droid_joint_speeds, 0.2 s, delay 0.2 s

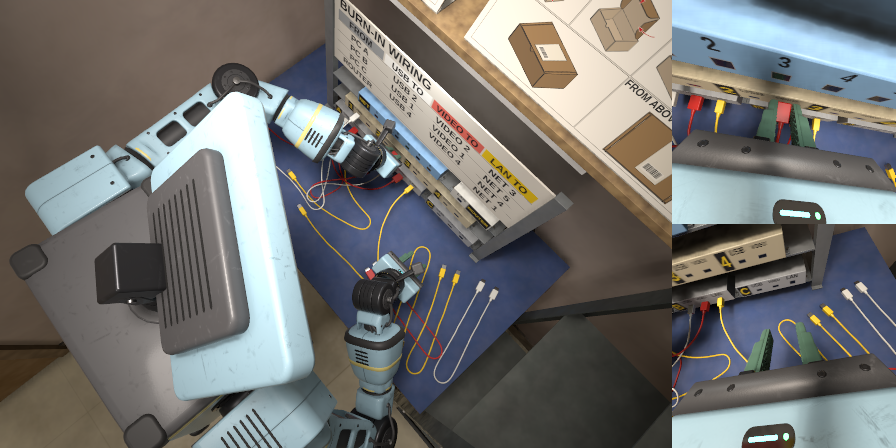R joints 24 33 -34 130 1 -83 45, 452 -202 146, 76 -1 -65, 1 -100 2, 33. L joints 95 15 -106 81 44 -61 84, 614 53 141, 64 -1 -77, -1 -100 0, 19. Torso joints 502. Base. Camera 168 -220 1166, 19 21 -96, 76 -65 0

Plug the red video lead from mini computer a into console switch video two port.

[0.00, 0.00, 0.00, 0.00, 0.00, 0.00, 0.00, 0.70, 0.02, 0.02, -0.04, 0.08, -0.01, -0.02, 0.08, 0.92, 0.001, 0.000, 0.000, 0.00]
